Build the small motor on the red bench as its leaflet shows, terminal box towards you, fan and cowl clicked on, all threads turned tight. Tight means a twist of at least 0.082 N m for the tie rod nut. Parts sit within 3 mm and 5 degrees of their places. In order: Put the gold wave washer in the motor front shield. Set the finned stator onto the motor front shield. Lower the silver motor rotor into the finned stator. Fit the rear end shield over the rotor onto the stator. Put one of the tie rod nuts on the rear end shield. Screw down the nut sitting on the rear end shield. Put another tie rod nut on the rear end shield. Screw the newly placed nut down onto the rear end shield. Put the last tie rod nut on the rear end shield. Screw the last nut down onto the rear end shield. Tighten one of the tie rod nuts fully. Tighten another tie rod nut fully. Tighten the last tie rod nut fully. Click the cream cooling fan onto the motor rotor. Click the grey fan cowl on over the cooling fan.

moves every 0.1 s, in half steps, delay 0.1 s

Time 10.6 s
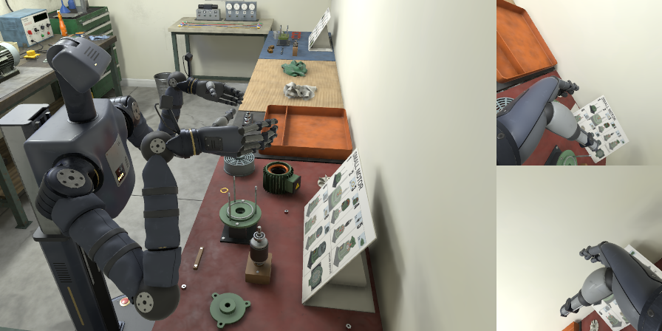C533 R500594449560495580580500440096t515488623i521606624m504606625r487607622l472604602e450663380 L480630573557504418421476444096t515512623i521394624m504394625r487393622l472396602e406698588

hold
Lm500502500
Li498500500m500519499r500511501l500502501
Li496500500m500544485r500542494l502524507
Li495500500m501555462r502563467l506554496
Lm502541456r503551448l507561468
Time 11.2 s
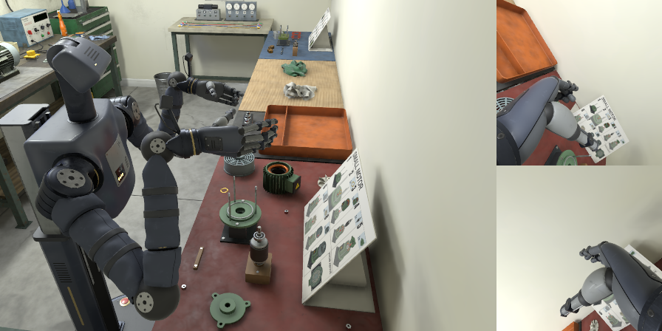C533 R500594449560495580580500440096t515488623i521606624m504606625r487607622l472604602e450663380 L480630573557504418421476444086t515512623i518395624m504428617r487422620l473411608e406698588

Li498500500m502518469l505539455
Lm501504487l501511465
Lm500501494l500499484
Lm500500495r500499495l500499494
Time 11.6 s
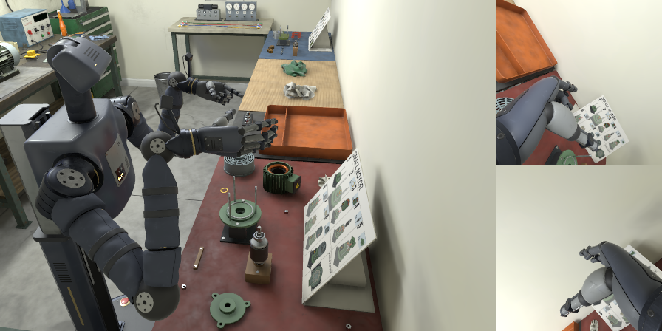C533 R500594449560495580580500440096t515488623i521606624m504606625r487607622l472604602e450663380 L480630573557504418421476444072t515512623i516395624m506456578r490460571l478462564e406698588

L500500498l501500497
L501496492504504499500
L503492482509508496500r500500499
L508490471516512493500
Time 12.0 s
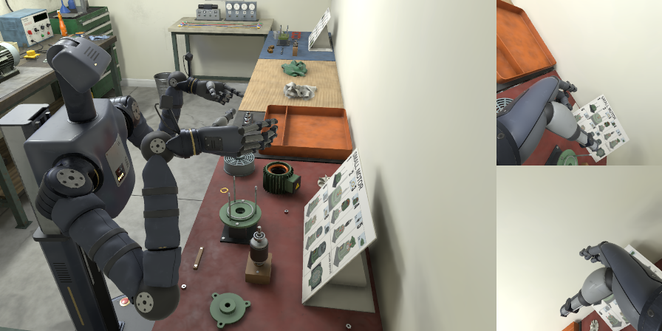C533 R500594449560495580580500440096t515488623i521606624m504606625r487607622l472604602e450663380 L480629572555506417419478445072t515512623i516395624m506456574r490459567l479461560e406698588

L510488457522518492500
L510484445529524489500
L508484436533528486500e533474520
L507486430540530483500
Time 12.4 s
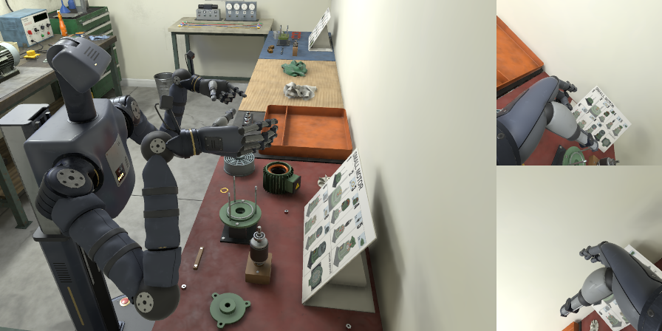C533 R501594449560495580580500440096t515488623i521606624m504606625r487607622l472604602e450663380 L482627562543518412411493455072t515512623i516395624m506456574r490460566l479461560e410694592

L504488423545534480500
L501494419547538478500
L497500420549540479500
L494508424553542478500e530446534
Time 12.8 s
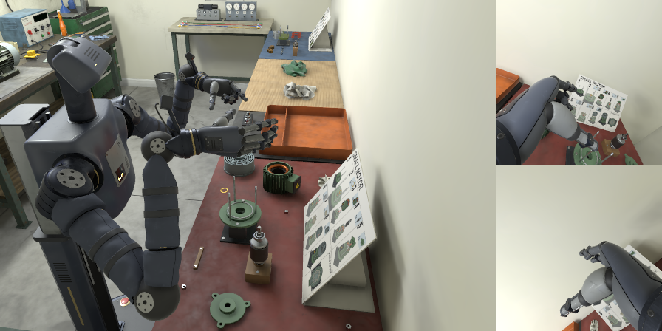C533 R501594449560495580580500440096t515488623i521606624m504606625r487607622l472604602e450663380 L482626545524542413403517482072t515512623i516395624m506456574r490460566l479461560e417686598

L491516427553542476500e524438537
L488526435553544476500e518436536
L486534444553544476500e514436533
L486540457553542478500e510434534
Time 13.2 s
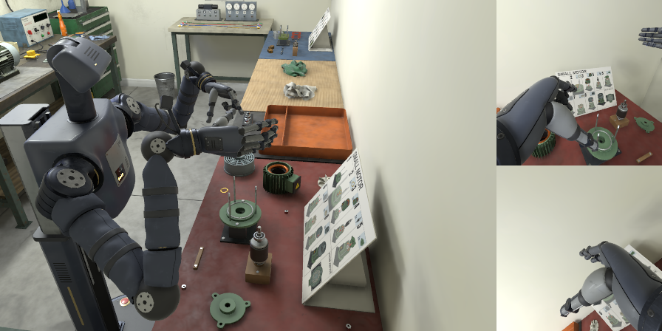C533 R501594449560495580580500440096t515488623i521606624m504606625r487607622l472604602e450663380 L479632531509572431409533523072t515512623i516395624m506456574r490460566l479461560e423673605

L486546469551542479500e504432533
L487550481546542480500e496434532
L489552494542538484500e489436528
L489554506539536487500e483438527
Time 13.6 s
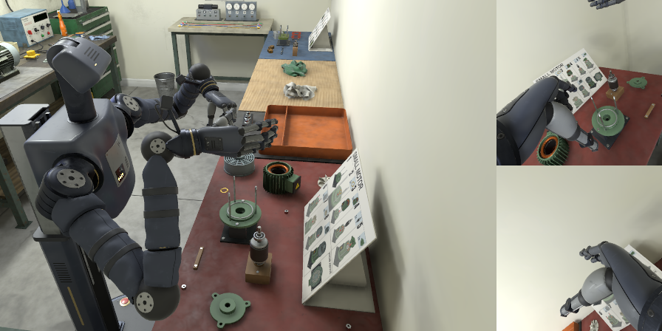C533 R501594449560495580580500440096t515488623i521606624m504606625r487607622l472604602e450663380 L476643526504591460427530561072t515512623i516395624m506456574r490460566l479461560e424659612

L491552517537534489500e479440525
L491550525530530490500e471448523
L492548529526526491500e468450520
L492544533523524494500e468456518
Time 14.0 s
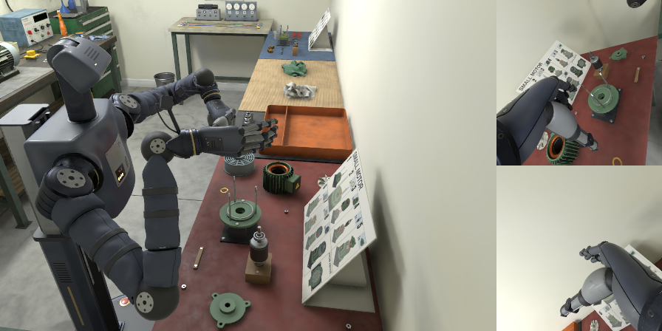C533 R501594449560495580580500440096t515488623i521606624m504606625r487607622l472604602e450663380 L474655531505598483446517583072t515512623i516395624m506456574r490460566l479461560e419647618

L491538535519522495500e469462514
L491536535515518497500e467468512
L492530533511516496500e468474510
L492526531509514498500e470476510
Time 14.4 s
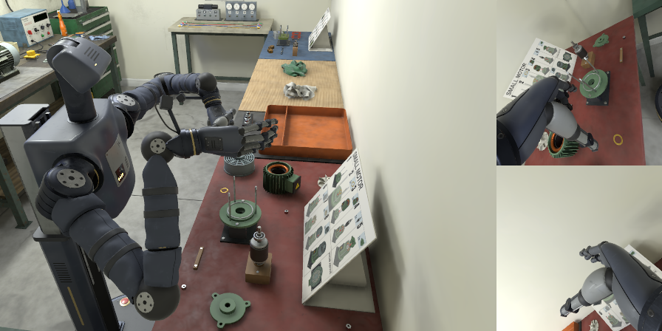C533 R501594449560495580580500440096t515488623i521606624m504606625r487607622l472604602e450663380 L472663539507600496460507591072t515512623i516395624m506456574r490460566l479461560e412638621

L493522527507510497500
L494518521507508497500
L493516517504506499500
L496510511502504500500
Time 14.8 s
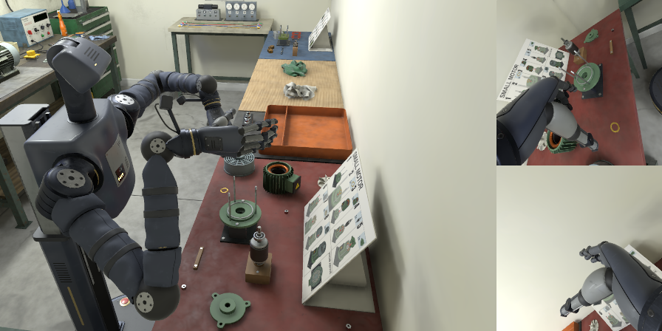C533 R500594449560495580580500440096t515488623i521606624m504606625r487607622l472604602e450663380 L471668544509600500467503594072t515512623i516395624m506456574r490460566l479461560e407635622

L499504506
L500502502
hold
hold
hold
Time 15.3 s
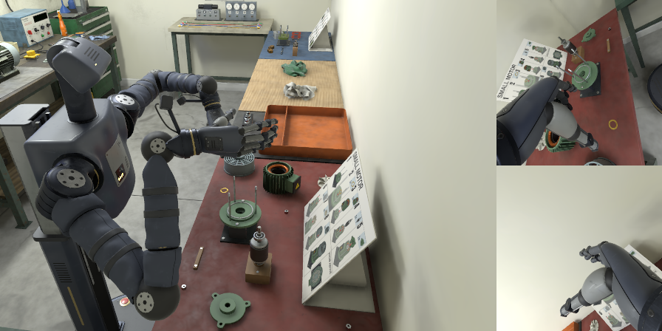C533 R501594449560495580580500440096t515488623i521606624m504606625r487607622l472604602e450663380 L471669546508600500468502595072t515512623i516395624m506456574r490460566l479461560e405634623

R504522501489494506500 L500510500t500492501i500508501
R510546500475488512500 L500520500t500488501i500511501
R513556498464482518500 L500522500t500488501i500513501
R515554499454478520500 L500522500t500490497i499513491
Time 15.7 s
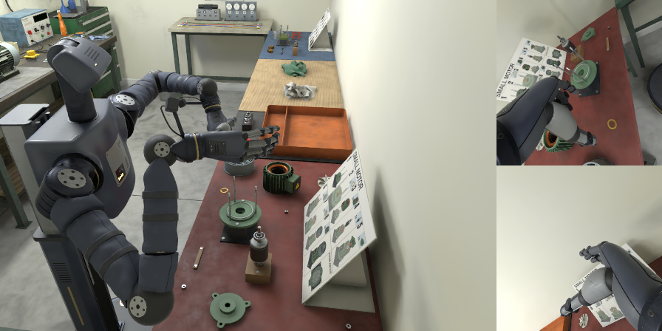C533 R502601449555508583583498445096t515488623i521606624m504606625r487607622l472604602e448663378 L471671546508600500468502595058t515503624i516404625m506456574r490460566l479461560e405634623

R512546502446474518500 L500528500t500489492i500514486
R511540504442474515500 L500532500t501487483i501512483
R511532504441474511500 L500536500t500490485i501508490
R511530504442474507500 L500540500t500495491i501503496
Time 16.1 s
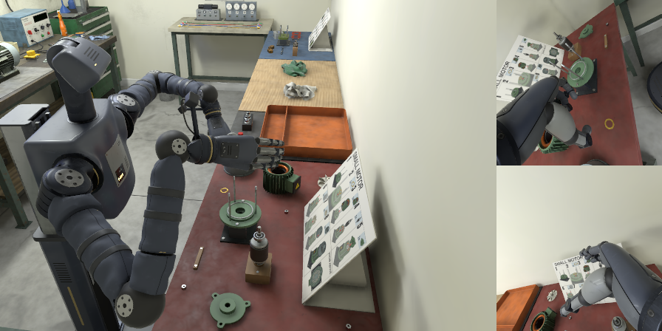C533 R504612449536547580593490464096t515488623i521606624m504606625r487607622l472604602e445655371 L471677546508600500468502595033t517487613i516422609m506456574r490460566l479461560e404635623

R509530506440474503500 L500540500500502498500t500496497i500502500
R507530507441474499500 L500540500t500497500i501503499l500500499
R507530507440474493500 L498540502500500500500t501488498i502512496m500500498r500500497l500500498
R507534507441476489500 L500536502t500497499i500503499m500501500r500500499l500500499
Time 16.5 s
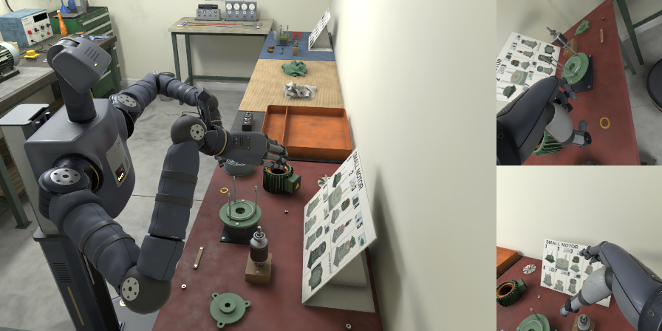C533 R505619450522579558598481489096t515488623i521606624m504606625r487607622l472604602e449646372 L471686545509600500469502595026t516482607i517426607m506456574r490460566l479461560e404636623

R507538507442476485500 L500536500t500501499i499497501m500500501l500500501
R506544509444476483500 L500536500r500500501l500500501
R506552509449476480500 L500532500r500500501
R507558507455478479500 L500528500
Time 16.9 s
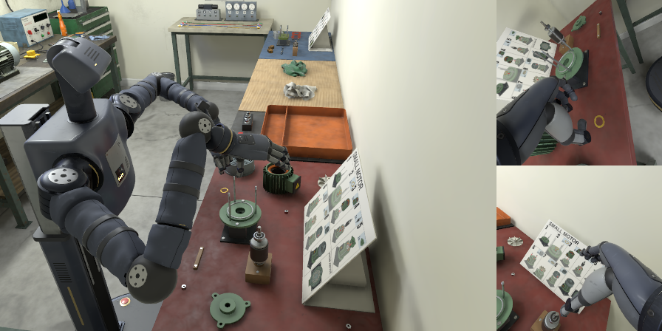C533 R507629451524594524594471517096t515488623i521606624m504606625r487607622l472604602e452641374 L471694546509600500469502595024t516481606i516426607m506456574r490460566l479461560e404637623

R507556505467484481500 L498524498
R505548505480490488500 L500518498
R504528503491494494500 L500518500
R502508500496498497500 L500518502
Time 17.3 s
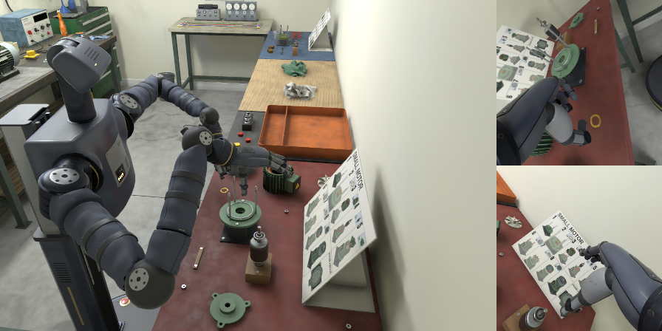C533 R508640451533594507588466534096t515488623i521606624m504606625r487607622l472604602e451645373 L471699546509600500469502595025t516481606i516426607m506456575r490460566l479461560e405638622

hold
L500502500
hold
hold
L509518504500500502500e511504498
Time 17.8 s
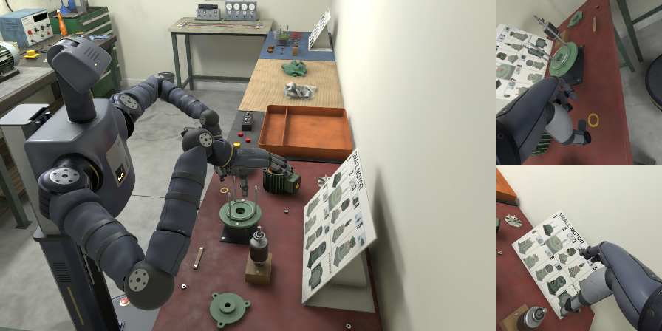C533 R509640451534594506588466534096t515488623i521606624m504606625r487607622l472604602e451645373 L471701546509600500469502595025t516481606i516426607m506456575r490460566l479461560e405639622

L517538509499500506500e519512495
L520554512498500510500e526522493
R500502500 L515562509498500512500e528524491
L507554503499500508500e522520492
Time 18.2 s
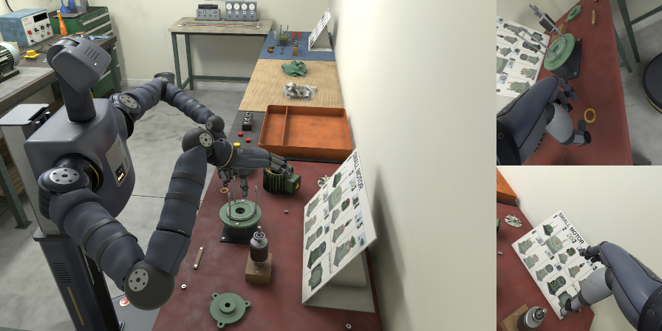C533 R509640451534594506588466534096t515488623i521606624m504606625r487607622l472604602e451645373 L474710547503600499469502595025t516481606i516426607m506456575r490460566l479461560e408641621

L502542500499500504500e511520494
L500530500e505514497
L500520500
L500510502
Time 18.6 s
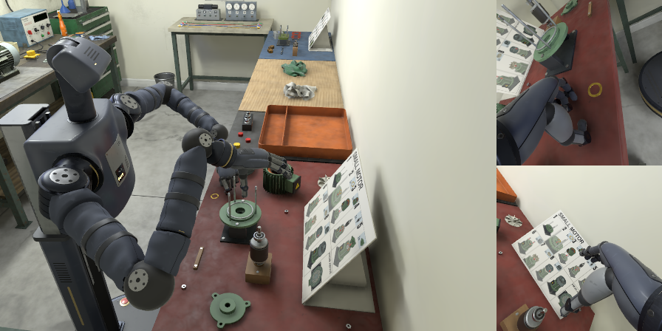C533 R509640451534594506588466534096t515488623i521606624m504606625r487607622l472604602e451645373 L474718548500600498469502595025t516481606i516426607m506456575r490460566l479461560e411646620

hold
hold
L500478500
L498454500500500498500i500499500
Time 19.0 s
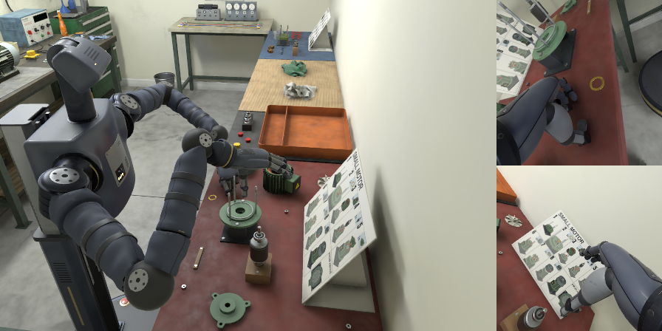C533 R509640451534594506588466534096t515488623i521606624m504606625r487607622l472604602e451645373 L474719548500600499469501595025t516481606i516426607m506456575r490460566l479461560e412646620

L496434499501500492500
L494428497504500489500
L490436498504500491500
L490452498501500492500
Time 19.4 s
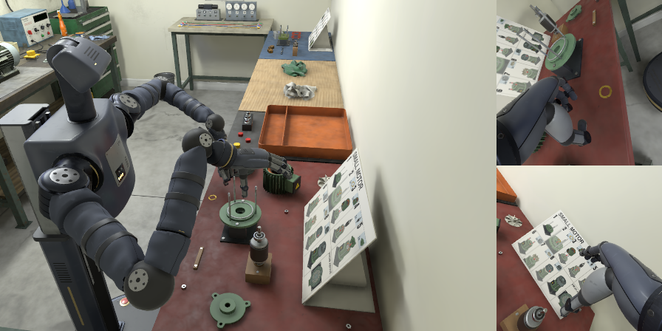C533 R509640451534594506588466534096t515488623i521606624m504606625r487607622l472604602e451645373 L474705548506600501469501595026t516481606i516425607m506456575r490460566l479461560e408641621

L494476499
L500492500
hold
hold
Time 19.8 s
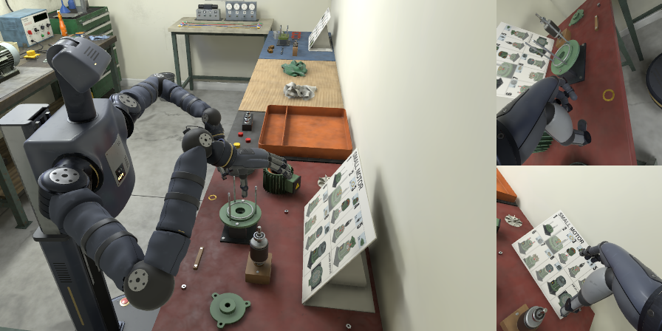C533 R509640451534594506588466534096t515488623i521606624m504606625r487607622l472604602e451645373 L473700548509600501469502595026t516481606i516425607m506456575r490460566l479461560e405638622

L487508485500500502500
L473518468499500504500
L467528459499500506500
L467536457496500509500
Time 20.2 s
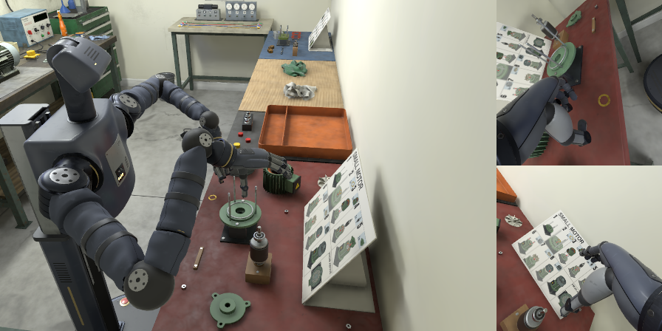C533 R509640451534594506588466534096t515488623i521606624m504606625r487607622l472604602e451645373 L469703543507600501469502595026t516481606i516425607m506456575r490460566l479461560e406639622

L472546466496500509500
L482554478497502507500
L490550490
L495542495500500502500
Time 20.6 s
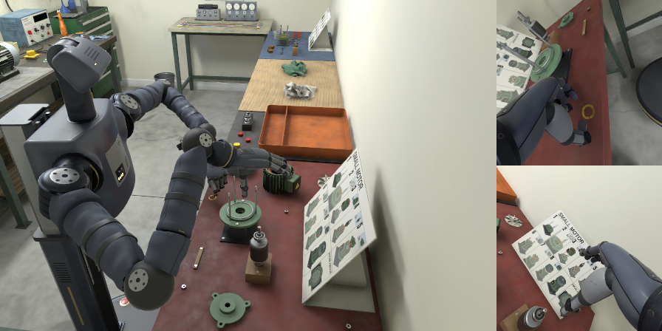C533 R509640451534594506588466534096t515488623i521606624m504606625r487607622l472604602e451645373 L464713537501600498469502595026t516481606i516425607m506456575r490460566l479461560e410644621

L500530498
L500522500
L500512502
hold
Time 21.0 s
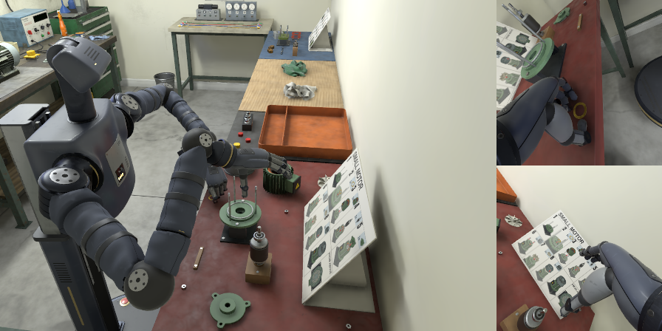C533 R509640451534594506588466534096t515488623i521606624m504606625r487607622l472604602e451645373 L464719537500600498469502595026t516481606i516425607m506456575r490460566l479461560e411647620

hold
L500502500t501496500i501505500
hold
hold
Li500504501
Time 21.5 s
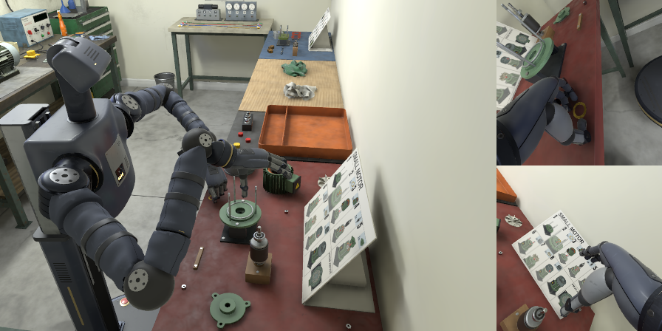C533 R509640451534594506588466534096t515488623i521606624m504606625r487607622l472604602e451645373 L464719537501600498469502595022t516479606i517428607m506456575r490460566l479461560e411647620

Li500504501
Lt500502501i500504501
Lt499504500i500505500
Li500505500
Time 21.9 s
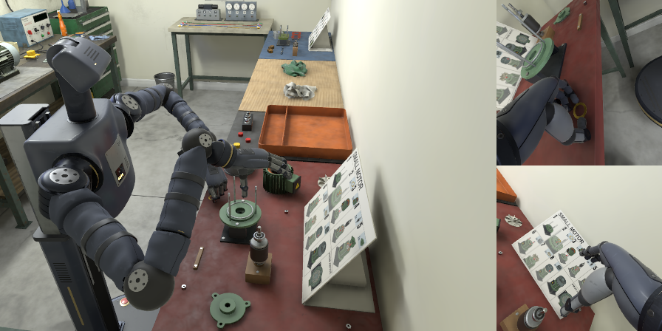C533 R509640451534594506588466534096t515488623i521606624m504606625r487607622l472604602e451645373 L464719536501600498469502595019t517478606i517434608m506456575r490460566l479461560e411647620

Li501505500
Lt500502501i500505501
Li500504501
Li500505500
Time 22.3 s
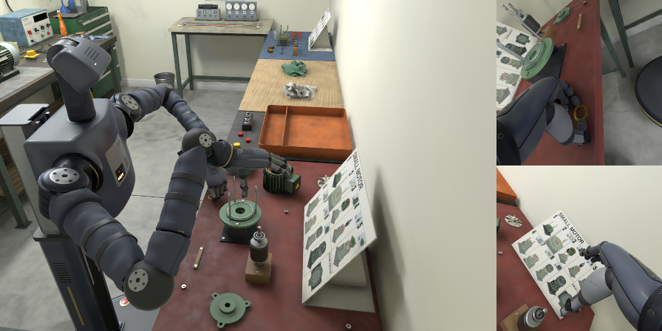C533 R509640451534594506588466534096t515488623i521606624m504606625r487607622l472604602e451645373 L464719536501600498469502595018t516481606i518439608m506456575r490460566l479461560e411647620

Li501505500
Lt500499500i500501500
Lt500496499i500502498m500500498r500500499l500500499
Lt500495499i500503498m500500497r500500497l501500497
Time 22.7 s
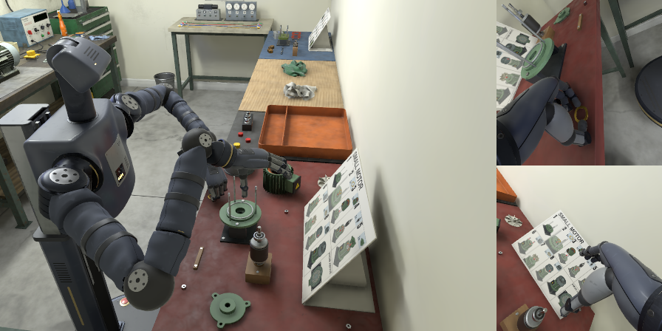C533 R509640451534594506588466534096t515488623i521606624m504606625r487607622l472604602e451645373 L464719536501600498469502595018t516481607i518441608m506456574r490460566l479461560e411647620

Lm500500497
Lm500500497r500500497
Li501505498m500500497r500500497l500500497
hold
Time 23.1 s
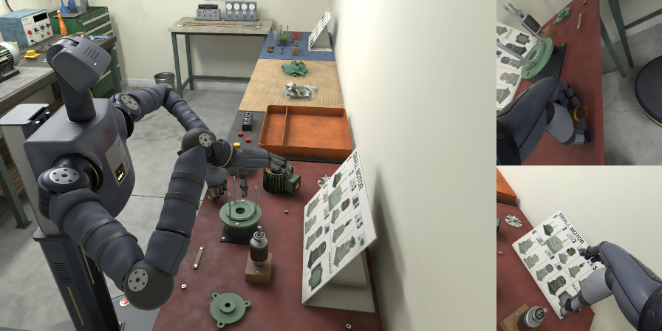C533 R508640451534594506588466534096t515488623i521606624m504606625r487607622l472604602e451645373 L464719537501600498469502595017t516479607i518439608m506456571r490460563l479461557e411647620

Lm500500497r500500497
L500498500m500500497l500499498
L500490500
L500482500m500500497r499499498
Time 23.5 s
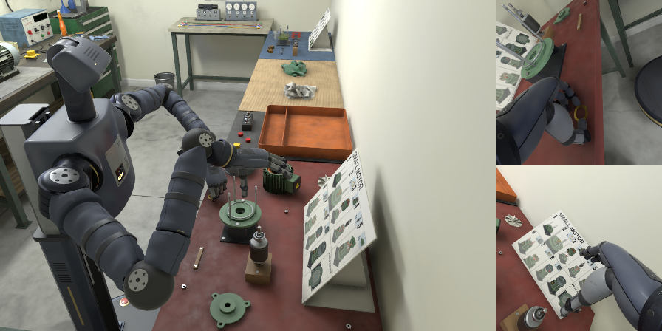C533 R509640451534594506588466534096t515488623i521606624m504606625r487607622l472604602e451645373 L464718537500600498469502595017t516479607i518439609m506456567r491460559l479460554e411647620

L500478500
L500474500m500499498r500499499l500499499
L500466498
L503450493r500498499
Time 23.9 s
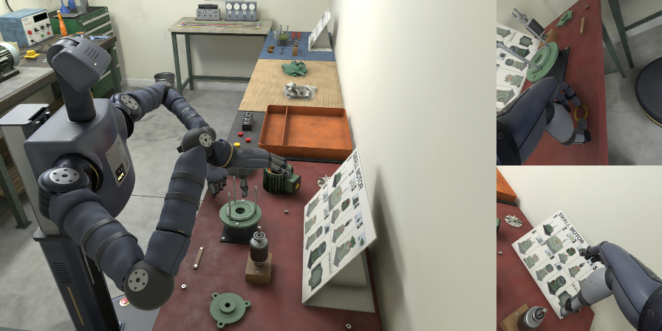C533 R509640451534594506588466534096t515488623i521606624m504606625r487607622l472604602e451645373 L464713537500600498469502595017t516479607i518439609m506456564r490459558l478459552e410646620

L509428487
L514410480
L520402471e534490492
L525398464e552490485
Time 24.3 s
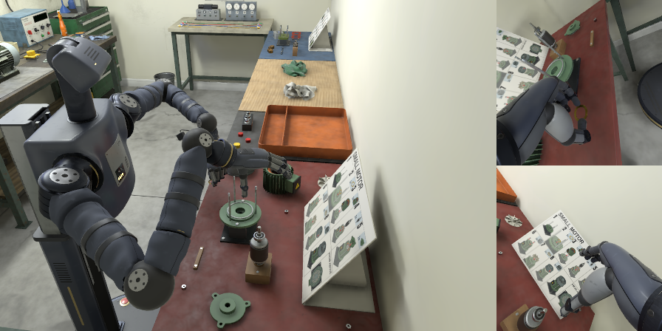C533 R508640451534594506588466534096t515488623i521606624m504606625r487607622l472604602e451645373 L466694532501600498469502595017t516479607i518439609m506455564r490457557l478459552e413642620

L528398459500498500500
L531406453501490496500
L532416449504480491500
L535436446507472485500
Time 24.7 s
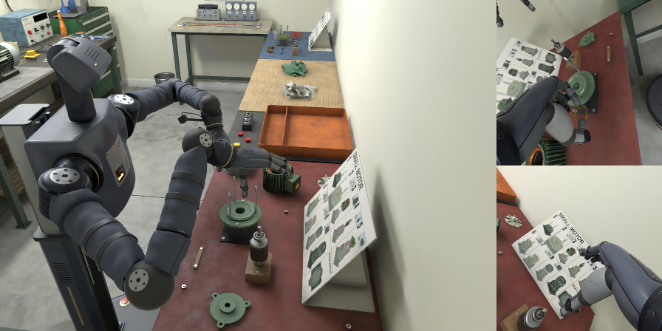C533 R509640451534594506588466534096t515488623i521606624m504606625r487607622l472604602e451645373 L472676524503600499464502593017t516479607i518439609m506455564r490457557l478459552e424642617

L535460444507468483500
L539482436510462481500
L547494425514454478500
L550500420514454478500
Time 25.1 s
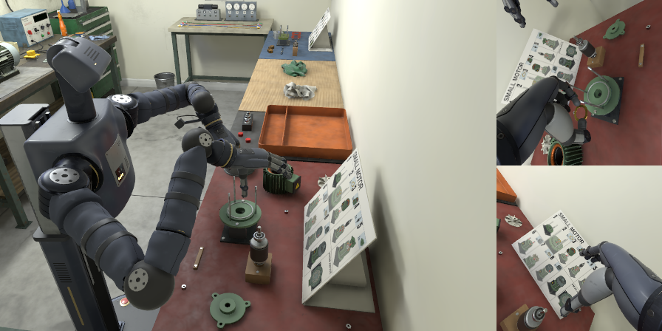C533 R508640451534594506588466534096t515488623i521606624m504606625r487607622l472604602e451645373 L481669512514599509442502581017t516479607i518439609m506455564r490457557l478459552e442641606

L547500421511464484500
L539500436508478489500
L529502455505488495500
L517502475503494496500
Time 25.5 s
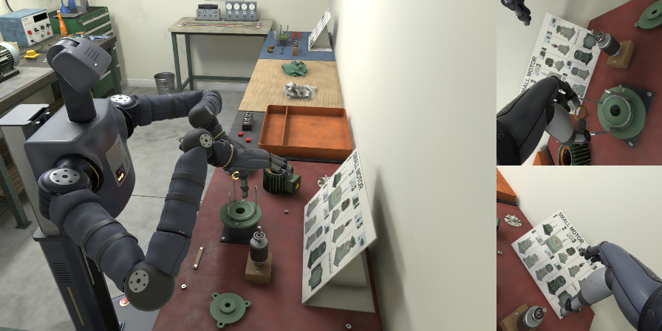C533 R509640451534594506588466534096t515488623i521606624m504606625r487607622l472604602e451645373 L491668497521596520425503566017t516479607i518439609m506455564r490457557l478459552e462640584

L508500491500498498500
hold
hold
hold
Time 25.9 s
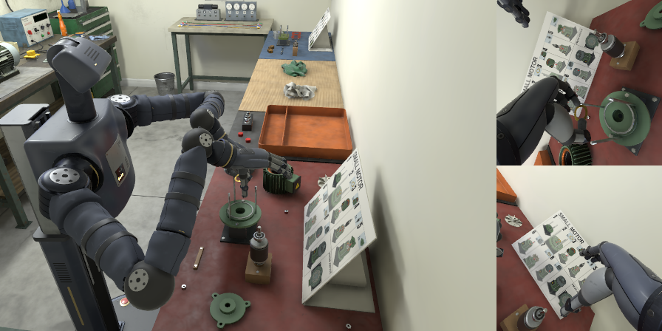C533 R509640451534594506588466534096t515488623i521606624m504606625r487607622l472604602e451645373 L492668495522595521424503565017t516479607i518439609m506455564r490457557l478459552e465640580

L498522500e497506506
L498546500e494516509
L498570500e491536506
L500582500e488546508
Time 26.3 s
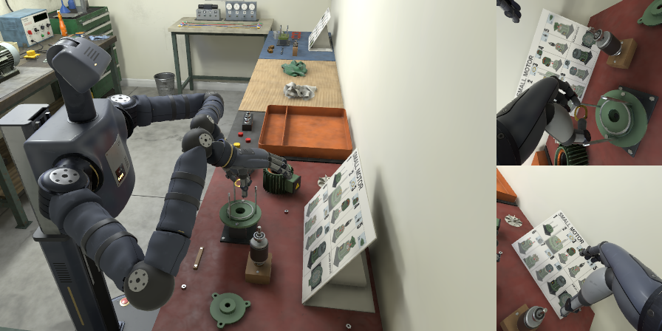C533 R509640451534594506588466534096t515488623i521606624m504606625r487607622l472604602e451645373 L492675495522595521424503565017t516479607i518439609m506455564r490457557l478459552e464642581

L500586500
L500582500
L498568500
L500552502
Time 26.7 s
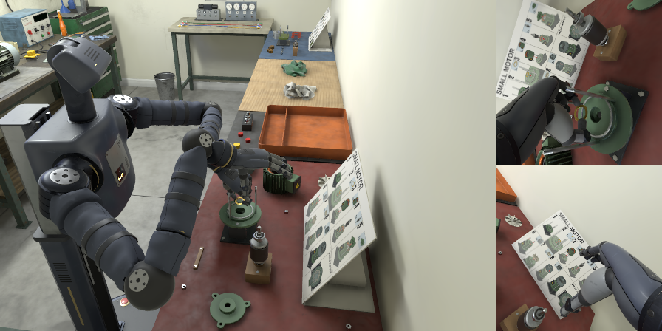C533 R509640451534594506588466534096t515488623i521606624m504606625r487607622l472604602e451645373 L492694495522595521424503565017t516479607i518439609m506455564r490457557l478459552e461654582

L500536502
L500524500
L500516500
L500510500
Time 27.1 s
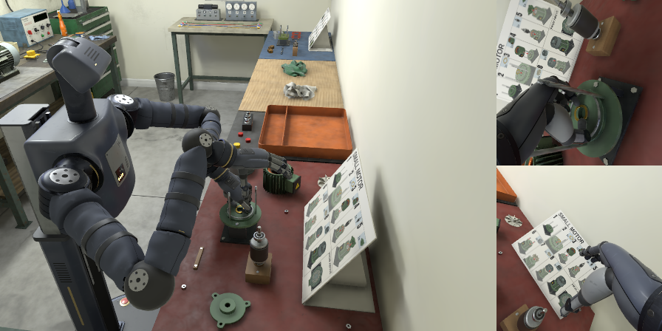C533 R509640451534594506588466534096t515488623i521606624m504606625r487607622l472604602e451645373 L492700495522595521424503565017t516479607i518439609m506455564r490457557l478459552e459657582

hold
L498502500
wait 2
Lt500499499i500503499
Lt501500500i500501500
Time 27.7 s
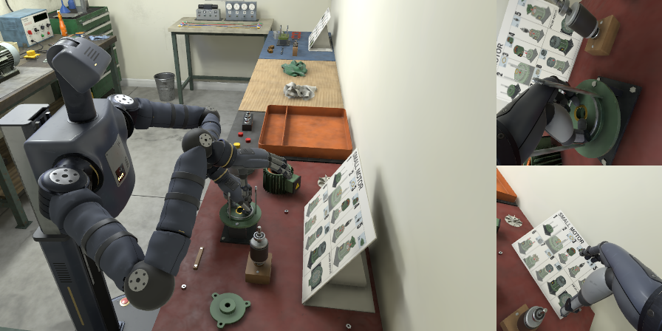C533 R509640451534594506588466534096t515488623i521606624m504606625r487607622l472604602e451645373 L492701495522595521424503565017t516479607i518439609m506455564r490457557l478459552e459657582

Lt500502500i500498500
L500502500t500503500i500497500
Lt498504500i500495500
hold
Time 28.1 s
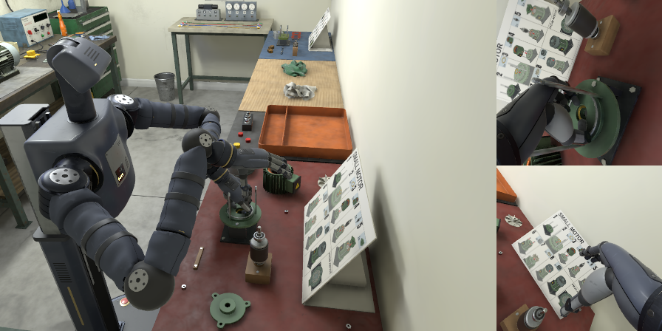C533 R509640451534594506588466534096t515488623i521606624m504606625r487607622l472604602e451645373 L492701495522595521424503565019t516481607i518438608m506455564r490457557l478459552e459657582

Lt498503501i499496501
Lt499503501
Lt500503501
Li500498500
Lt502499499i499494499m500501510r500502509l501502508
Lt503497499i500495499
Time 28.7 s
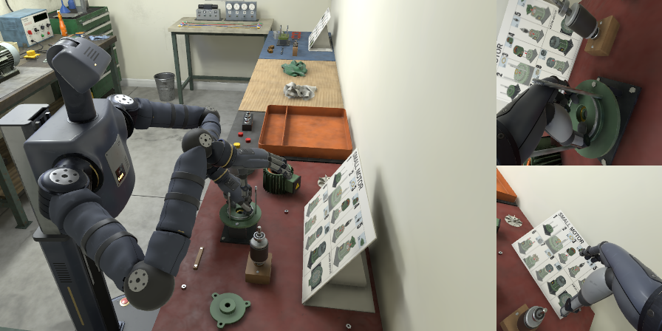C533 R509640451534594506588466534096t515488623i521606624m504606625r487607622l472604602e451645373 L492701495522595521424503565025t514484608i517433609m506455564r490457557l478459552e459657582

Li500497499l500501506
L500490500t502494500
L500470500t501494499i501506498r500500499l500500499
L500448500t501485496i502515494m500500497r500500497l500500498e510468500
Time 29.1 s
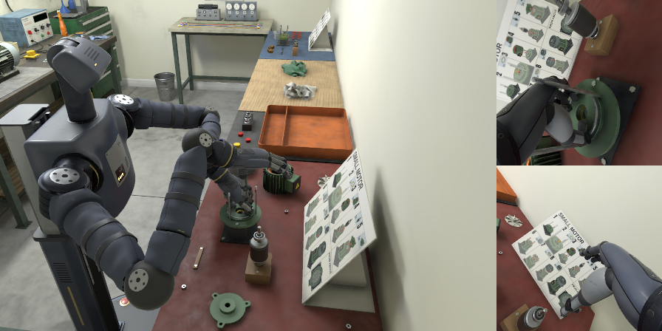C533 R509640451534594506588466534096t515488623i521606624m504606625r487607622l472604602e451645373 L492700495521595521424503565024t516481607i517429607m506456574r490459566l479461560e459657582

L500434500t502477491i504522489l501500497
L500422500t500502501i499494503m500500501r500500501l500500501
L500412500i497486506m500500502
L500412500m500500502l500500502
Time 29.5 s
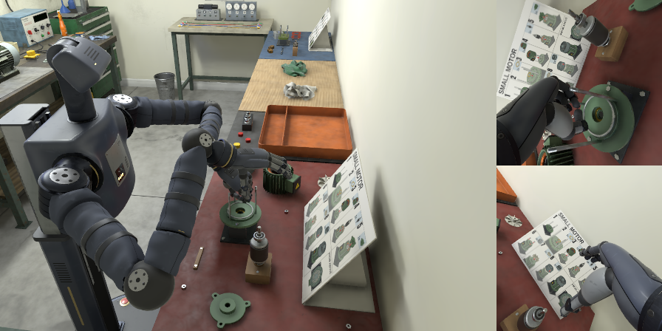C533 R509640451534594506588466534096t515488623i521606624m504606625r487607622l472604602e451645373 L492687495522595521424503565000t518463602i520445601m506456572r490459564l479461558e462650582

L500420498m500500501
L500436498e510460492
L500452500e507466497
L500470500
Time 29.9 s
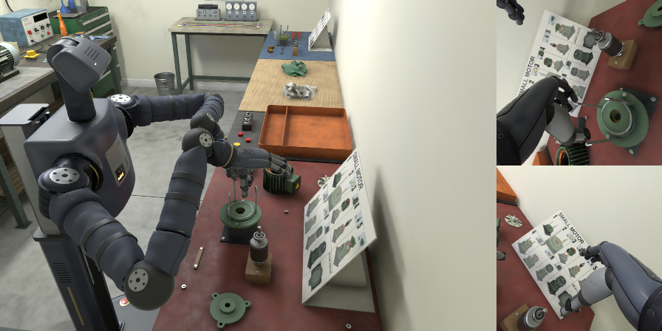C533 R509640451534594506588466534096t515488623i521606624m504606625r487607622l472604602e451645373 L492670495522595521424503565019t517477606i517429608m506456574r490459566l479461559e464641580

L500488500
hold
hold
hold
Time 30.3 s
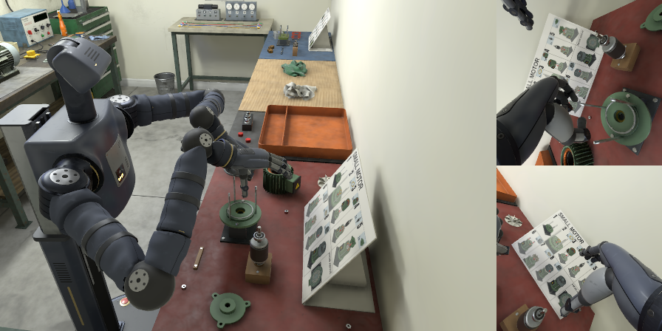C533 R509640451534594506588466534096t515488623i521606624m504606625r487607622l472604602e451645373 L492666495522595521424503565019t517477607i517429608m506456574r490459566l479461560e465638580

Lt501502504i500496506m500500504r500501501
Lt501511513i500486515m499498521r500503513l501501504
Lt500524517i501474516m498477542r498491538l501500525
Lt499530512i504472509m498445545r496459553l497477546
Lt500523504i505482502m499447528r496432540l491443540
